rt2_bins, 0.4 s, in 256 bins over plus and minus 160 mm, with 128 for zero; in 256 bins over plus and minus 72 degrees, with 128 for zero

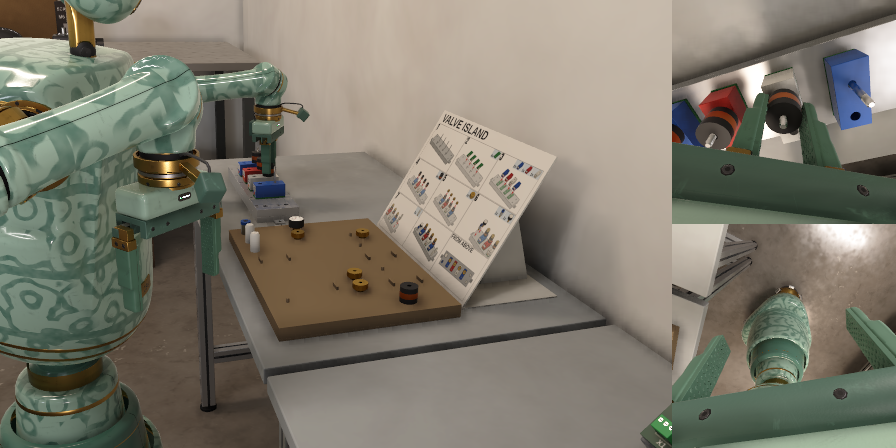R 311 -340 182, 0 0 -100, -50 -86 0, 110. L 279 596 64, 0 0 -100, -15 -99 0, 30. Base. Camera 531 -1057 520, -5 94 -34, 100 6 3

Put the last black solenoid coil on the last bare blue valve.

0 128 128 128 128 128 128 0 128 128 131 128 128 128 158 128 128 128
